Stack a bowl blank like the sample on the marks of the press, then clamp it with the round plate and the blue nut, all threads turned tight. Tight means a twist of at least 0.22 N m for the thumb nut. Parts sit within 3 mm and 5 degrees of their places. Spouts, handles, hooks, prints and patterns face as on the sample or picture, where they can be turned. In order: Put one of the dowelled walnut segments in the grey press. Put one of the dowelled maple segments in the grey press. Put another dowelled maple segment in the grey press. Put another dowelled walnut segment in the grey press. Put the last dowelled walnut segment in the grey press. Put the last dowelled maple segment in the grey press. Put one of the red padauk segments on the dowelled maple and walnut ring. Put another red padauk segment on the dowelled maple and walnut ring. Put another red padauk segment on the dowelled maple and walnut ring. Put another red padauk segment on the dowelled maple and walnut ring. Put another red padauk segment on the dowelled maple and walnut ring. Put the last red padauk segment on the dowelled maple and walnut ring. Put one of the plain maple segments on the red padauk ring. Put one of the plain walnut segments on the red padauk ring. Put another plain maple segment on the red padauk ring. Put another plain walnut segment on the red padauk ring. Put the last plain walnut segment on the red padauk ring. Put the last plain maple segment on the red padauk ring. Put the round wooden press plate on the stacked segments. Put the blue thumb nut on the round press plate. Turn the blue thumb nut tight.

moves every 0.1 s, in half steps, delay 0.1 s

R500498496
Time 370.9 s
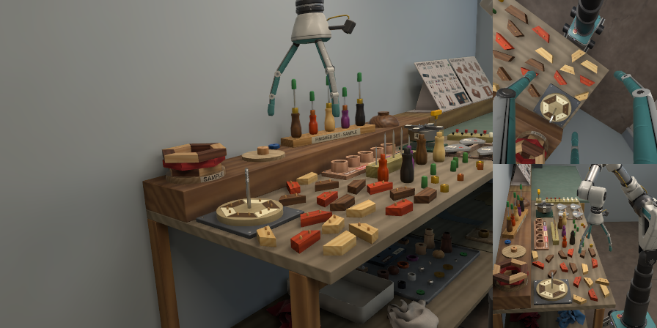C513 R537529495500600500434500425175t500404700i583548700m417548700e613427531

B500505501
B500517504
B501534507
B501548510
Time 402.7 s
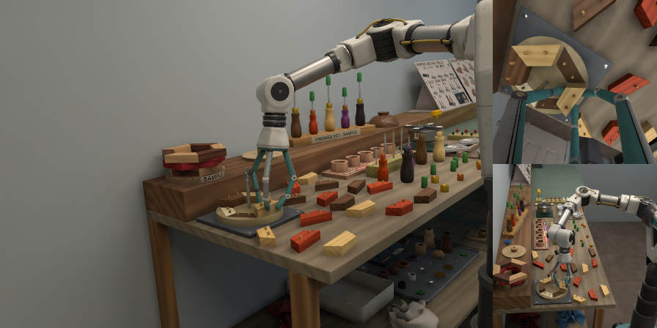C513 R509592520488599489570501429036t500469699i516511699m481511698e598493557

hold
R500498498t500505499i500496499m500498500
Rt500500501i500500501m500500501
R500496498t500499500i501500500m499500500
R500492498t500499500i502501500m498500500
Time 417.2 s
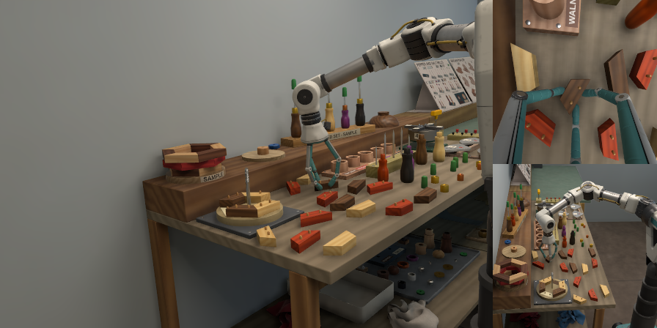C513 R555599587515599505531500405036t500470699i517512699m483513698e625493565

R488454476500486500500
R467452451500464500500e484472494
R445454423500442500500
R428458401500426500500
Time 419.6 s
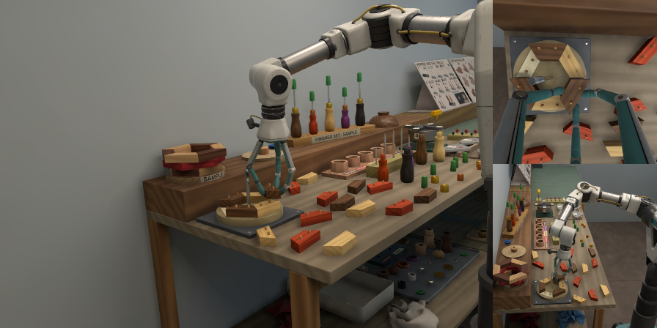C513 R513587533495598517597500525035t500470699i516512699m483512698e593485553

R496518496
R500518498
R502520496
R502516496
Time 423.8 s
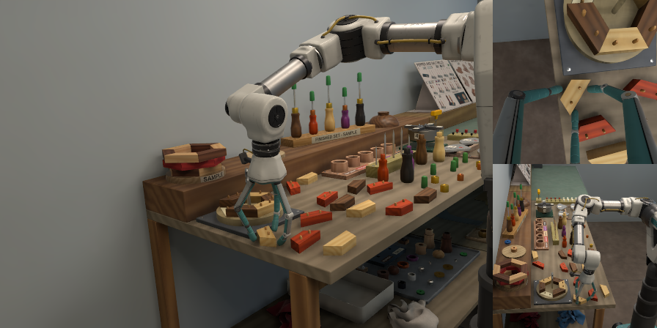C513 R507600488498599516599500515054t500467699i529517700m471517699e567491533

Rt500505500i495497500m504497500
Rt500505500i495497500
Rt500500499i499499500m504497500
Rt500499500m504497500
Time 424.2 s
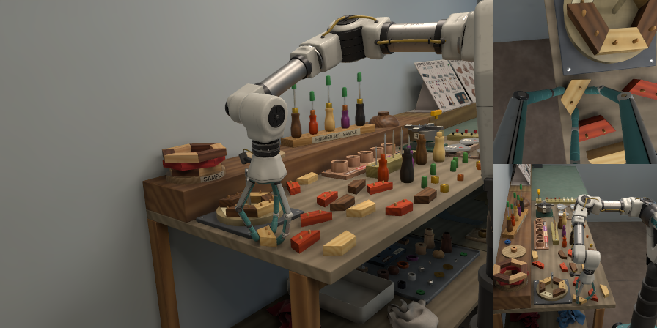C513 R507599488498599516599500515045t500470700i524514700m476515699e567491533

Rm504497500
Rm504497500
Ri499499500m500499500
Rt500506498i493496498m504497498
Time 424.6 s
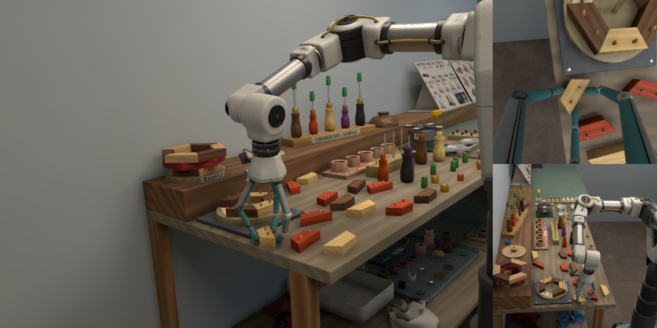C513 R507599488498599516599500515043t500468700i524514700m479513700e567491533

Rt500510498i489493497m508494497
Rt500509498i492494497
Rt500509498i496495499m506493498
R500496496t500508498i499495499
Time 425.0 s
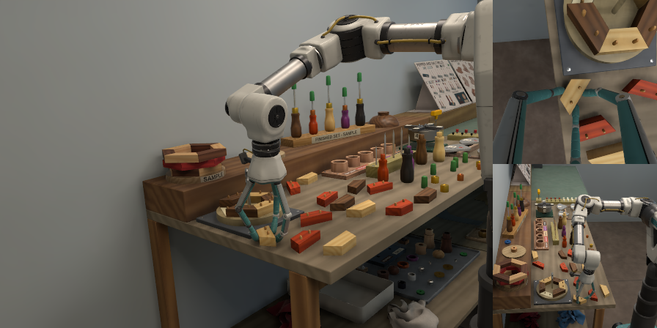C513 R507599488498599516599500515036t500470699i517512698m483512698e567491533

R500492496m503493499
R498480496500502500500
R496464498500506500500i499494499m502492499e502476500
R478454500500526500500
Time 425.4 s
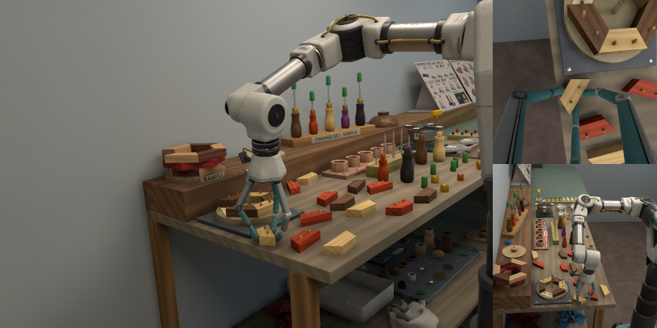C513 R507597488498599516599500514036t500469699i518512698m483512699e567490533

R450454503500558500500
R424460507500590500500t500509498i500494499m501493498
R410464514500612500500
R410466522500624500500
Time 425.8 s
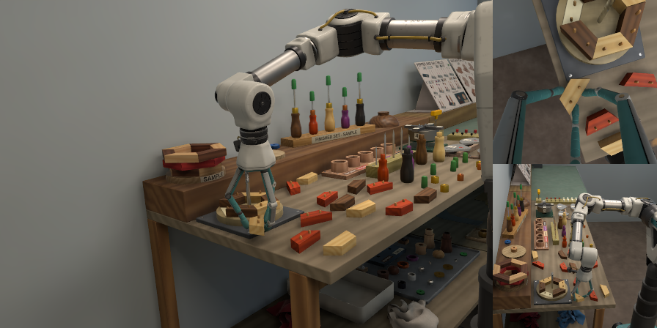C513 R497591490505599515596499473036t500469699i518511698m483511698e562489527

R415466530500628500500
R423466537502632500500i501494500m500493500
R433466545502632500500
R443464553502632502500
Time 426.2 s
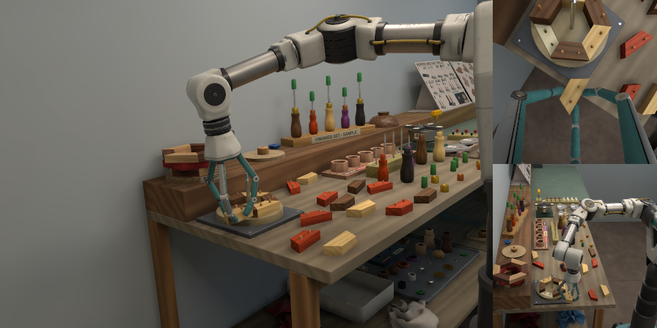C513 R486586494514599509561499421036t500469699i519511698m483511698e556493518

R453464561502632502500
R463470569502632502500
R471478575500632500500
R481486580500632500500
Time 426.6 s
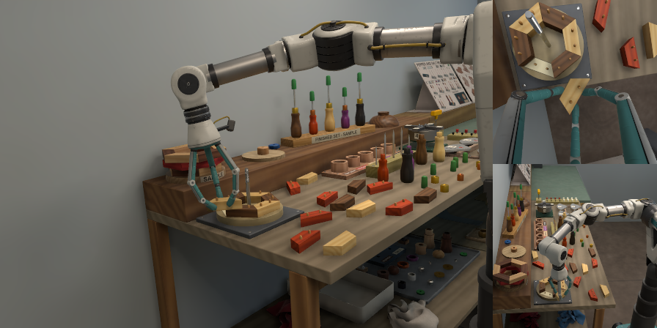C513 R478581504516599498491500400036t500469699i519511699m483511699e555496516

R493496584500632500500
R504502588502628500500
R512508588502622500500
R513512580502604500500
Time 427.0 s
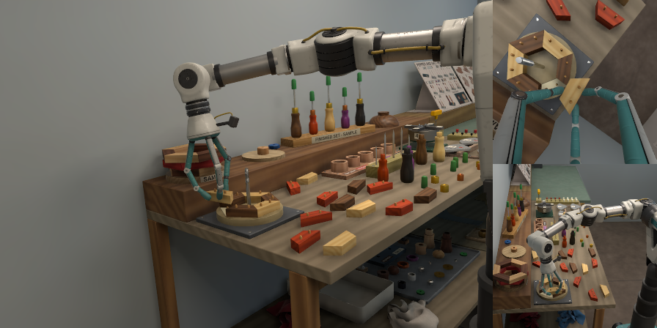C513 R476581517511599488426500432036t500469699i519511699m483511699e559499523

R515518564500584500500
R513516542500556500500
hold
R504502504500512500500
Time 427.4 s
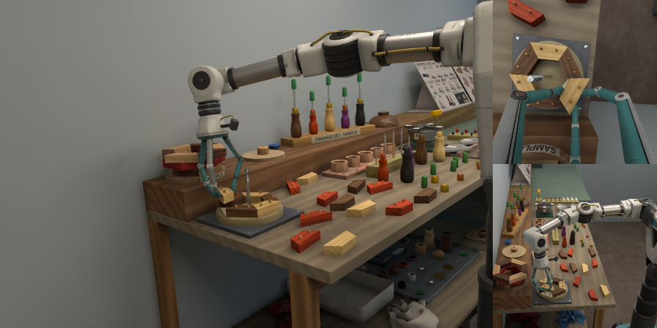C513 R478583527504599484404500472036t500469699i519511699m483511699e564500530

R502498498
hold
hold
hold
R502510498500500500500
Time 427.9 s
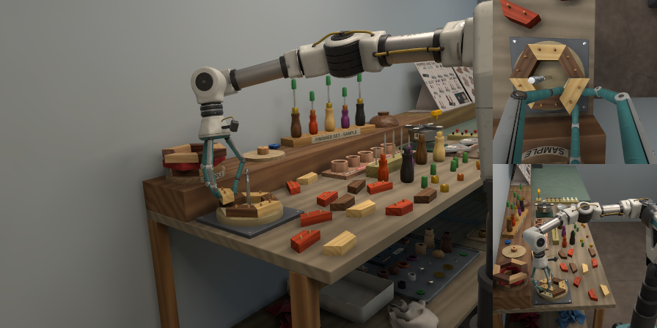C513 R478584528504599484403500475036t500469699i519511699m483511699e564500530

R502520500498502500500
R504528500
R506526500
R508522498
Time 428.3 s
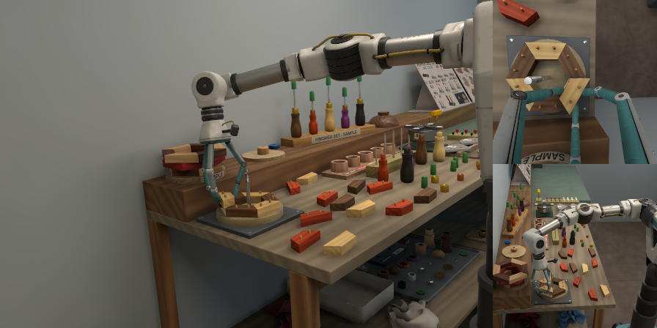C513 R478588528504598483403499476036t500469699i519511699m483511699e564503530

R506518498
R504520496
R502520496
R500516496
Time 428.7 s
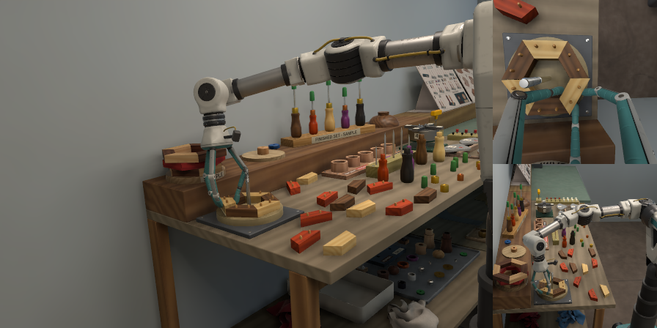C513 R479591528504598483403500476036t500469699i519511699m483511699e565505531

Rt500510498m501493498
hold
hold
Rt500508499i500496500m500495500
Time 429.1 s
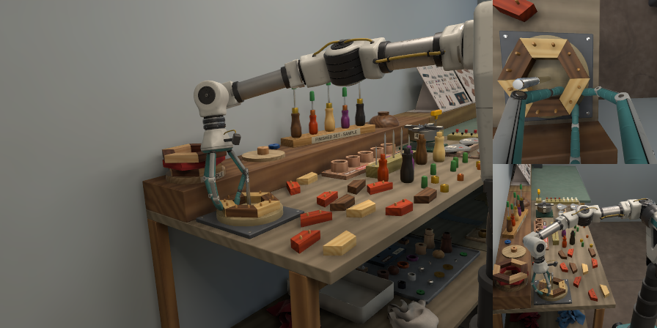C513 R479592528504598483403500476037t500468699i519511699m483511698e564505530

R502498498t500503500i500499500m500498500
R502496498t500499500i501500500m499500500
R502492498t500499500i502501500m499501500
R502474498t500498500m498501500
R504448498t500498500i503501500m497501500
R512414506502500502500t500495500i506503500m493503500e516446520
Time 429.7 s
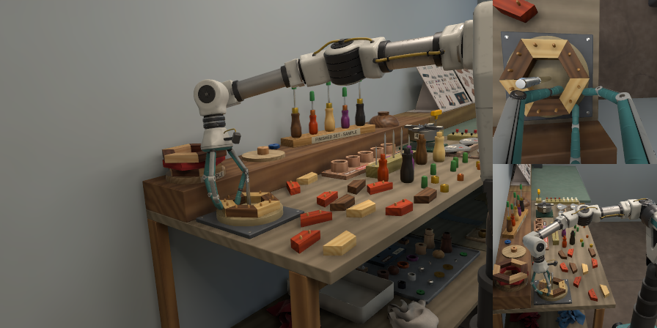C513 R479589528504598483403500476042t500465700i521512699m481513698e565504531

R524388518502502502500t500495500i509505501m489505501e531424531
R547376541506504504500t500498500i508504500e555414555
R569378561508508504500t500502500i505503500m494503501e579416569
R587390578510508504500t500503500e595422574
